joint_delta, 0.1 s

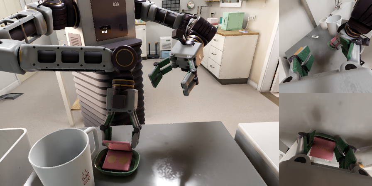R joints 66 61 -79 112 -132 92 -74, 566 -358 46, 26 -39 -88, 82 57 -1, 71. L joints 73 14 -76 76 -74 41 -41, 631 -221 194, 9 -88 -47, -100 -9 -1, 90. Torso joints 352. Camera 897 -593 393, -64 62 -44, 71 70 -5

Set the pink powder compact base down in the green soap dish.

R500499500499500500501515
